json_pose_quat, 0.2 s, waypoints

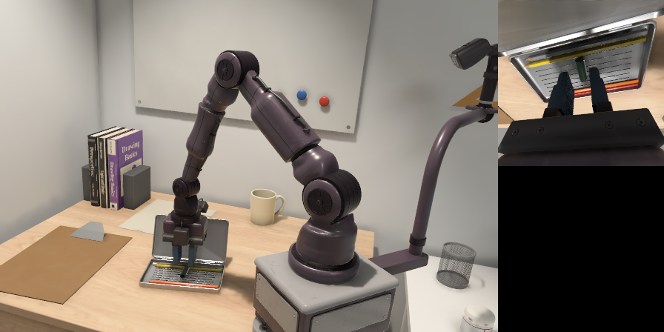R 323 150 831, 0 0 -100, -56 -83 0, 24. Camera -545 471 1366, 83 -46 -31, -47 -88 6
{"arm": {"position": [0.323, 0.150, 0.831], "rotation": [0.000, -0.956, 0.294, -0.001], "gripper": 0.024}}

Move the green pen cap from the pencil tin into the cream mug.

{"arm": {"position": [0.319, 0.152, 0.803], "rotation": [0.000, -0.956, 0.293, -0.001]}}
